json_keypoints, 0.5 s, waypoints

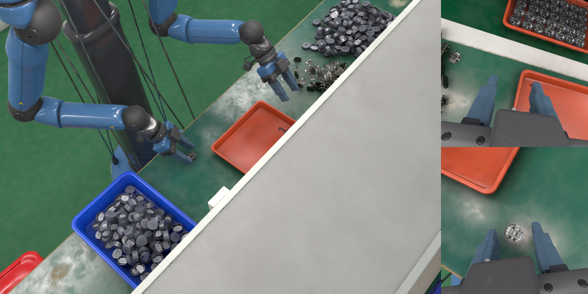R 294 -56 28, 47 34 -81, 59 -80 0, 47. L 438 280 114, 65 -2 -76, 8 -99 9, 47. Camera 1049 -528 1330, -44 35 -83, 74 67 -11
{"right": {"points": [238.1, -97.0, 126.1, 274.3, -28.6, 28.3, 314.4, -82.9, 28.5]}, "left": {"points": [359.1, 281.4, 204.4, 440.2, 246.5, 116.6, 434.8, 312.6, 110.6]}}

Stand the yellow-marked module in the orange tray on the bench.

{"right": {"points": [243.3, -92.7, 116.3, 286.3, -33.4, 18.6, 312.8, -69.3, 18.7]}, "left": {"points": [361.7, 277.6, 227.9, 442.3, 253.3, 136.1, 434.4, 319.3, 135.8]}}
